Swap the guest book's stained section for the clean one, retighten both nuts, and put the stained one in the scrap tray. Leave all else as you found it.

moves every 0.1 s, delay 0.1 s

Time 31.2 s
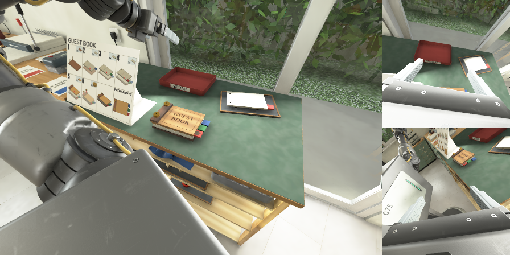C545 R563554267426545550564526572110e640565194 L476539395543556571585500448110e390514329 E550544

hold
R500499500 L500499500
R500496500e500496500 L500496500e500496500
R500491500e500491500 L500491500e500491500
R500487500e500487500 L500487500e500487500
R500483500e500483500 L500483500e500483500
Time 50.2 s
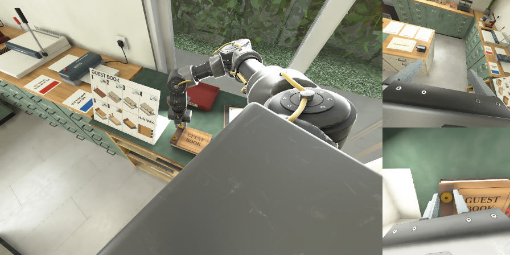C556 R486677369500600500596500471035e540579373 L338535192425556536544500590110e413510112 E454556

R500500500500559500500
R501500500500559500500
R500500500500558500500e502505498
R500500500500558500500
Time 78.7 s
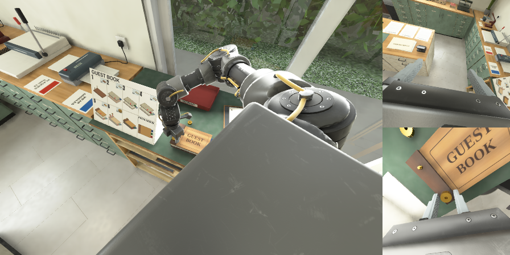C556 R478677350500600500560500420035e530583371 L338535192425556536544500590110e412510112 E454556

R499499500500555500500e500501500
R500500500500555500500e499497501
R500500500500555500500
R501500500500555500500
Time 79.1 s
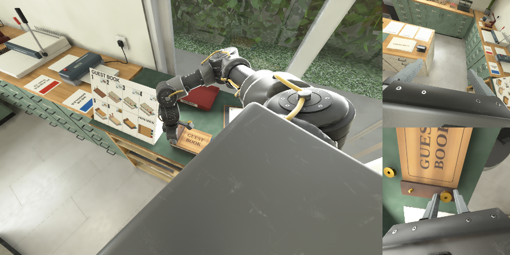C556 R478677350500600500492500400035e530584371 L338535192425556536544500590110e413510112 E454556

R501500500500556500500e503506498
R500500500500552500465
R500500500500531500500
R500500500500505500500
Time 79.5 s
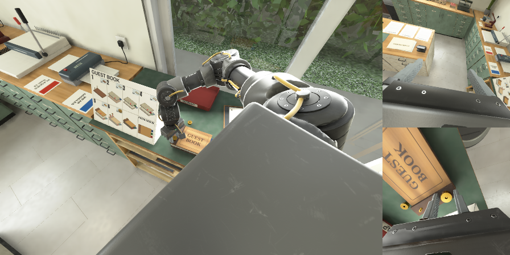C556 R479677351500600500428500431035e531586370 L338535192425556536544500590110e412510112 E454556

R500500500500475500500
R500500500500453500500
R500500500500442500500e495491503
R500500500500439500500
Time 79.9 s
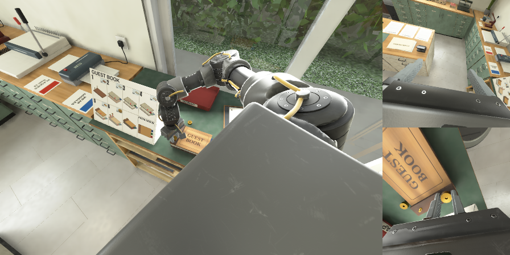C556 R479677351500600500442500418025e531585370 L338535192425556536544500590110e412510112 E454556

R499500500500439500500
R499500500500438500500
R499500500500439500500
R499500499500439500500e495490503
